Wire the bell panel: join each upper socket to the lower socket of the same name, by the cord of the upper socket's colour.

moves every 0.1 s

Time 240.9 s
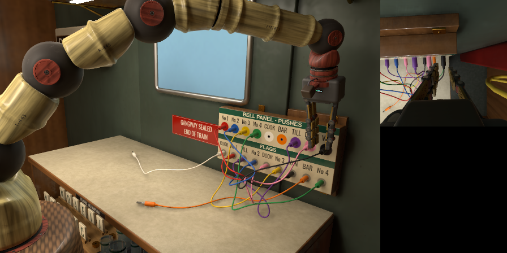C514 R589558441514598514572500430028e477480411

R460483490500487500500
R449489495500480500500
R443496500500475500500
R441503504500472500500
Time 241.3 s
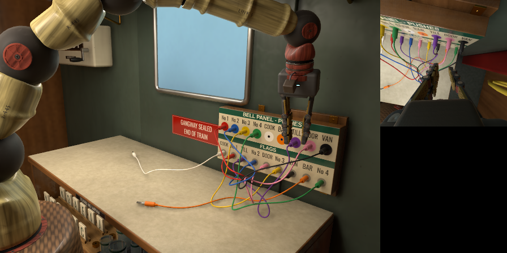C514 R569555439510598518589500453028e462467407

R441508506499470501500
R442511508500470501500
R443513510500470501500
R444514510500470501500
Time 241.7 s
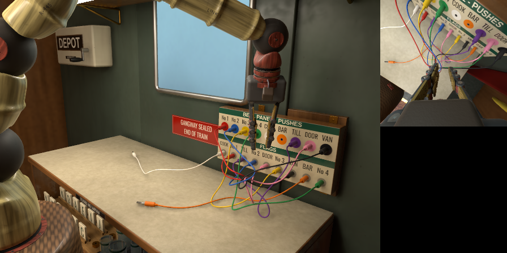C514 R546560443502598521600499493028e448459406

R444515510499469501500
R444516510500470501500
R444517511500470501500
R445518511500470501500
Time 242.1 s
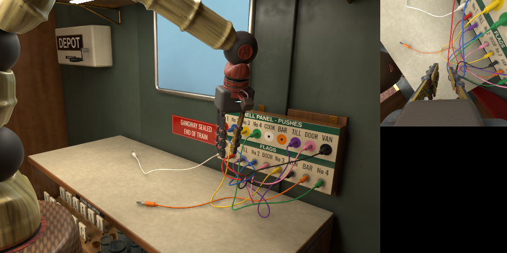C514 R524567447493598520594500534028e438455406

R445520511500470501500
R446521511500470500500
R446522511500471500500
R446522511500471501500
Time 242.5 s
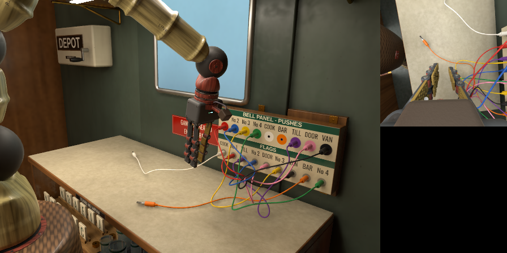C514 R502576452486598515572499569028e429453407

R447524511500471501500
R448527511500471501500
R450529511500473500500
R455530509500476500500
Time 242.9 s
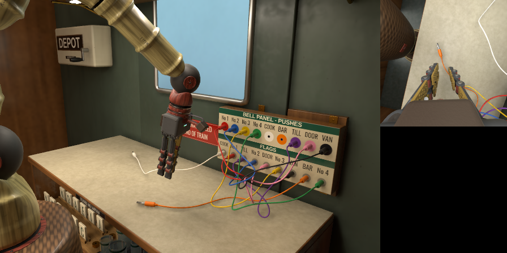C514 R482588456481598508541500591028e424453410

R464529507500481500500
R476525504500487501500
R486519502501492501500
R494512500
